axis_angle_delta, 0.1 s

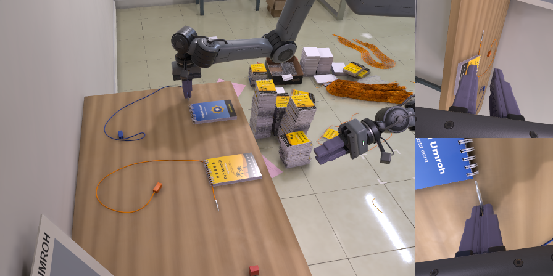R 94 -627 25, 0 0 -100, 31 -95 0, 3. L 455 -204 110, 40 -85 -34, 15 -31 94, 20. Base. Camera 1242 -392 830, -75 -11 -66, -13 99 -1

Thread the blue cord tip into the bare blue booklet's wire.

right position: 0.0 0.0 -0.9; gripper: 0.0
left position: 0.0 0.0 0.0
base: 0.0 0.0 0.0
